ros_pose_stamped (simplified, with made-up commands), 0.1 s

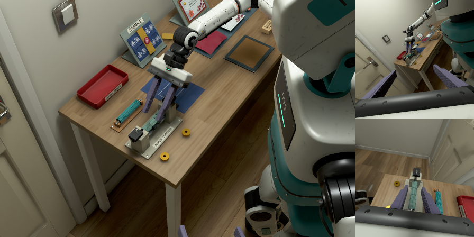R 479 -198 931, 39 57 -72, 82 -57 0, 44. L 317 251 1059, 23 -90 -37, -95 -12 -30, 128. Base. Camera 384 616 1956, 1 -61 -79, -100 -2 0
right_pose: {position: {x: 0.4791, y: -0.1978, z: 0.9305}, orientation: {x: -0.821, y: -0.432, z: -0.331, w: 0.173}}
right_gripper: {position: 0.0442}
left_pose: {position: {x: 0.3166, y: 0.2513, z: 1.0588}, orientation: {x: 0.560, y: -0.609, z: 0.494, w: 0.267}}
left_gripper: {position: 0.1280}
base: {forward: 0.0000, left: 0.0000, turn_left: 0.000}

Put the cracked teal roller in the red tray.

right_pose: {position: {x: 0.4790, y: -0.1968, z: 0.9125}, orientation: {x: -0.821, y: -0.432, z: -0.331, w: 0.173}}
left_pose: {position: {x: 0.3163, y: 0.2513, z: 1.0589}, orientation: {x: 0.560, y: -0.608, z: 0.494, w: 0.267}}
base: {forward: -0.0001, left: 0.0000, turn_left: 0.000}
